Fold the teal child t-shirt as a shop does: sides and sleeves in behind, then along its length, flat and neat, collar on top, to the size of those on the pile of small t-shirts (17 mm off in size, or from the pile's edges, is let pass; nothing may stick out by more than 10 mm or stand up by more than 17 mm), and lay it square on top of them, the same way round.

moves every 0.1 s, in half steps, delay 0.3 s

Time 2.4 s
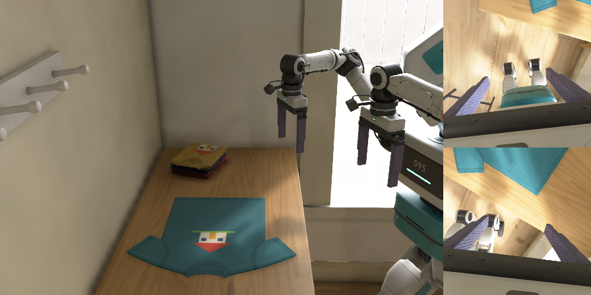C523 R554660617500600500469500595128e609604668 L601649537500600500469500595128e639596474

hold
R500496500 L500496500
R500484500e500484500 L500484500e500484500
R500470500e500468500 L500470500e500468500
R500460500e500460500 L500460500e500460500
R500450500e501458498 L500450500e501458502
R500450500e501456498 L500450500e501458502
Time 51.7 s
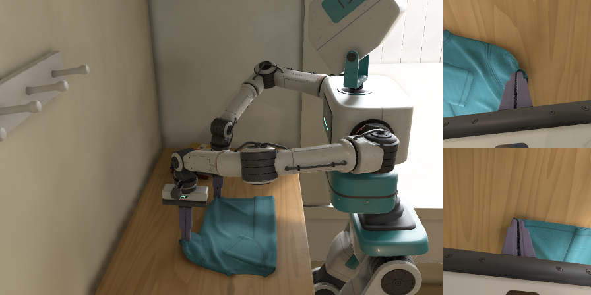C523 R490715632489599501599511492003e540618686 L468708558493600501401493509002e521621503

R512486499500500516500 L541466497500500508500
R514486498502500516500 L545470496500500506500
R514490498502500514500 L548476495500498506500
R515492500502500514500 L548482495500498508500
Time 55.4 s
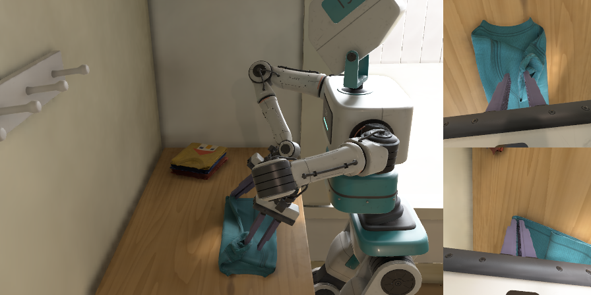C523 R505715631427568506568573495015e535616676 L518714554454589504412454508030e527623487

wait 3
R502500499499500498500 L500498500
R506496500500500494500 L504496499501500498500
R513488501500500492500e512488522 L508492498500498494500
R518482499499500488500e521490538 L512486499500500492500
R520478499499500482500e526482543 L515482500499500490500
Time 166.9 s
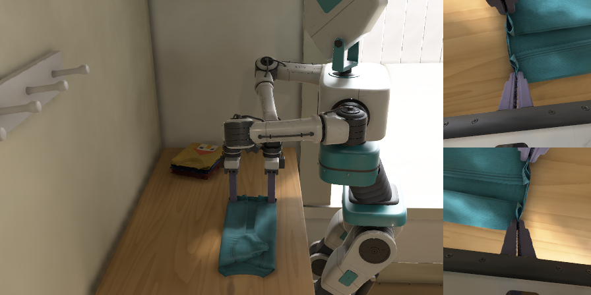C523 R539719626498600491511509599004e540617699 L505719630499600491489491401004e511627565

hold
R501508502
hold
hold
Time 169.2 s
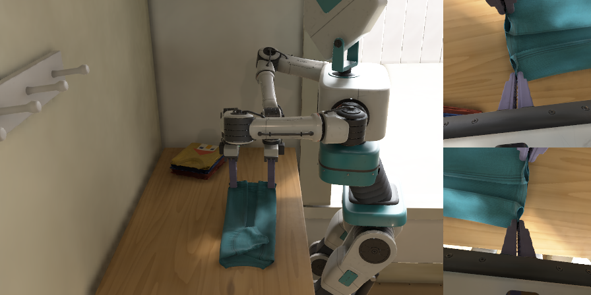C523 R540708635500600501511499599004e542609703 L506708639500600501490501401004e511623565

R503472532508500500500 L503470532508500500500
R503472532510500497500 L503472532508500500500
R503472532510500497500 L503472532508500500500
R503470532508500500500 L503472532508500500500
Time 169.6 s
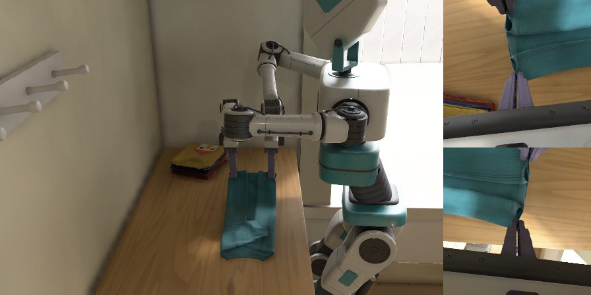C523 R540701642500600506511494599004e545604706 L506701646502600507490507401004e511621567

R503472532508500500500 L503472532508500500500
R503474532508500498500e514478513 L503472532508500498500
R503474532508500498500e515476510 L503472532508500498500
R503472534510500499500 L503474532508500500500
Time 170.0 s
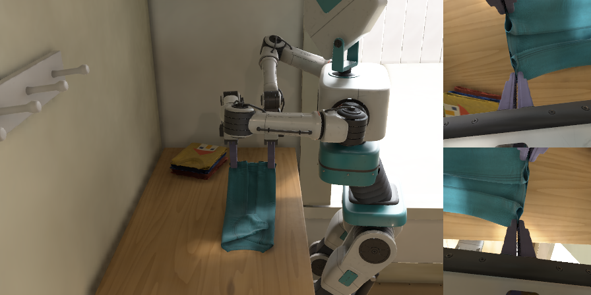C523 R541694650501599513510487599004e547599710 L507694653502599512490512401004e511619570

R503472534510502499500 L503474534508500500500
R503474532508500498500 L503472534508500500500
R503474532508500498500 L503472534508500500500
R503472534508500500500 L501474533508500500500
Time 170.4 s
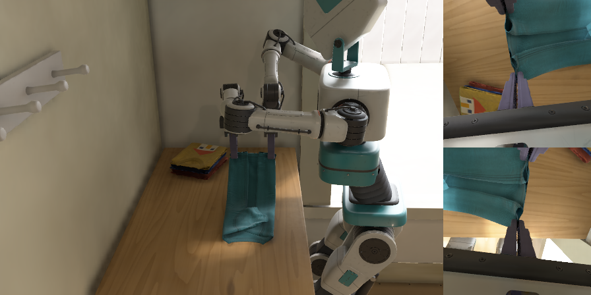C523 R541688657502598519510481598004e551594713 L507688660502598518490518402004e511618573

R503474534508500500500 L503474532508500500500
R501474533508500500500 L503474534508500498500
R503474534508500498500 L503474534508500498500
R503474534508500498500 L503474534508500500500
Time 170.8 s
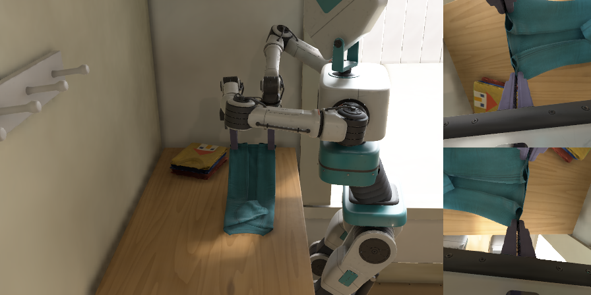C523 R542682665502597524510476596004e554591717 L508682668503597524490524403004e512616577

R503476534508500500500 L501474535508500500500
R503476534508500500500 L503476534508500500500
R504474536508500500500e520482511 L503476534508500500500
R502474537508500500500e520484511 L502474537510500499500
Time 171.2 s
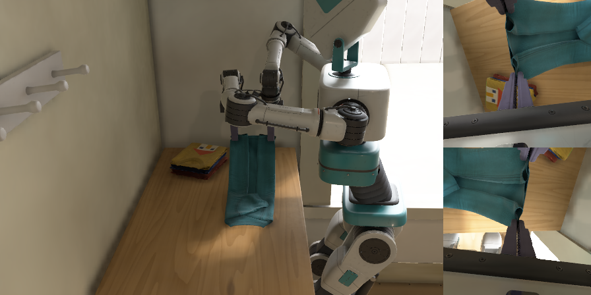C523 R543676672503596529510470595004e558588721 L509676676504595529490530405004e512615580

R502476537510500497500e518488512 L502474537508500500500
R503478534510500497500 L503476534508500500500
R503476534508500500500 L503478534508500500500
R503478532506500500500 L503478532508500498500
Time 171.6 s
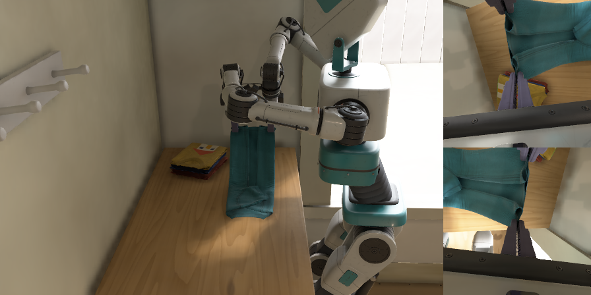C523 R543671680503594535510465593004e563585724 L509671684504593535490536407004e513614585

R502482529506500498500 L503482528506500498500
R502486522506502498500 L502486522504500501500
R502490514 L500490516504500501500
R501494510504500501500 L501494510
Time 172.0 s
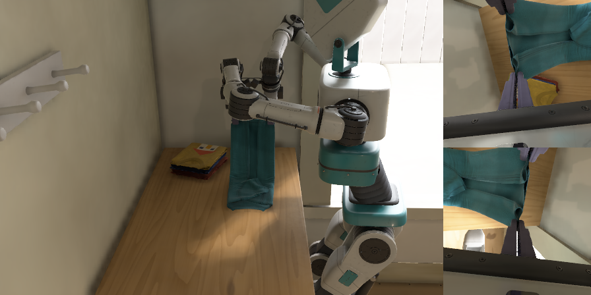C523 R544666688504592540510460591004e567584728 L510666691505591540490540409004e515613589

L499498504
hold
R500500500 L500500500
hold
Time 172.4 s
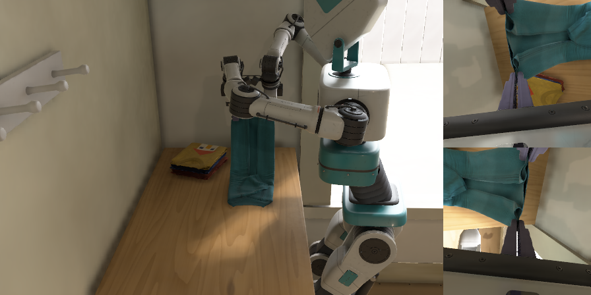C523 R544664691504590543510457590004e569583729 L510664694505591542490542410004e516613592

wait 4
R502500506 L500500506
R501498512 L501498512502500499500
R501496520502500499500 L503496520504500499500
R502496524504500499500 L502496524
R503498526506500498500 L502498524504500499500
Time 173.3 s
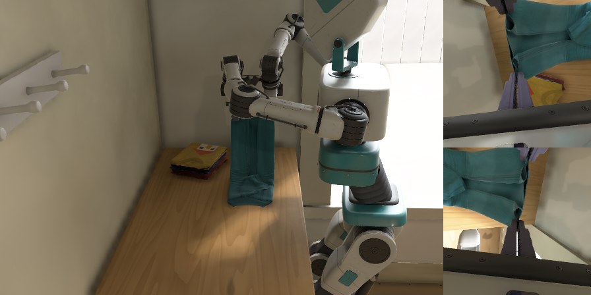C523 R544664691504590543510457590004e569583729 L510664695505591542490542410004e516613592

R503498526506500500500e513494509 L503498526506500500500
R501498520506500500500 L501498520506500500500
R502498514 L502498516506500500500
R500498508504500499500 L501500510
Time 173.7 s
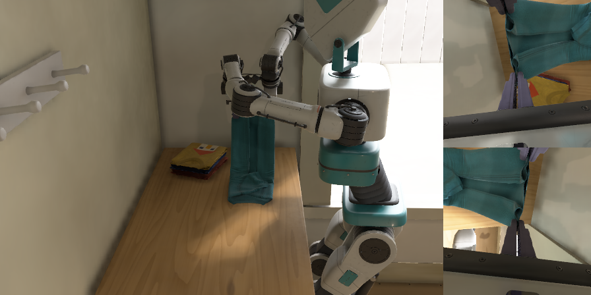C523 R545663696505589545510455589004e571584732 L511663700506590544491544411004e517613596

R501500504 L501500504502500499500
R501502496 L498500494
R498504486498500501500 L498502486498500501500
R496504478496500501500 L499506480496500499500
